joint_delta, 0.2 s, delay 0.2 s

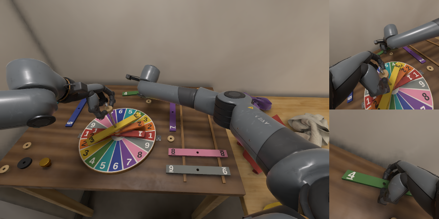R joints 67 25 -72 60 43 -53 83, 767 -39 -1, 6 26 -96, 95 -30 -3, 13, tips 17 26 108, 26 65 109, 6 44 75, -13 40 67. L joints 111 86 -112 137 76 -35 70, 499 94 164, -14 -27 -95, -95 31 5, 11, tips 17 -28 107, 26 -65 108, 6 -45 66, -13 -42 58. Torso joints 630. Base. Camera 127 -18 525, 67 -15 -72, -22 -98 0

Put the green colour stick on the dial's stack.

R499501500500500501499487t501507497i499488494m500500497r500500497 L359453484474272552618489t502494499i500507497m500500498r500499499 B500500500
